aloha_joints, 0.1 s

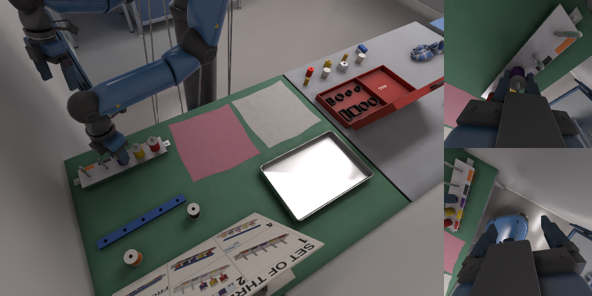R joints 3 -21 135 1 -100 -3, 344 -228 1022, 25 0 -97, 0 -100 0, 94. L joints -28 10 82 0 -92 21, 448 15 894, 0 -1 -100, -13 -99 1, 33. Torso joints 831. Base. Camera 661 440 1530, -49 -19 -85, -40 92 2
[-0.497, 0.173, 1.432, 0.004, -1.600, 0.371, 0.35, 0.058, -0.367, 2.358, 0.012, -1.743, -0.054, 1.00, 0.831, 0.000, 0.000, 0.000]

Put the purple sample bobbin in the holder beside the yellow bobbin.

[-0.498, 0.172, 1.429, 0.004, -1.594, 0.373, 0.47, 0.058, -0.367, 2.358, 0.012, -1.743, -0.054, 1.00, 0.831, 0.000, 0.000, 0.000]
